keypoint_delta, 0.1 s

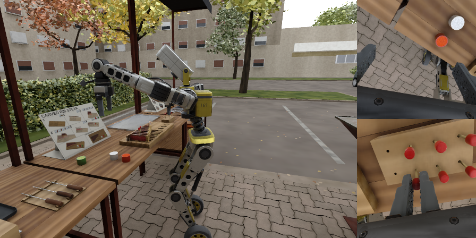R -97 429 1828, 0 100 0, 29 0 96, 11. L -350 195 907, 0 100 0, -4 0 100, 110. Base. Camera 518, 0 26 97, 100 1 0

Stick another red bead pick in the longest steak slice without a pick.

R500469501502500504500500495 L500500500 B500500500
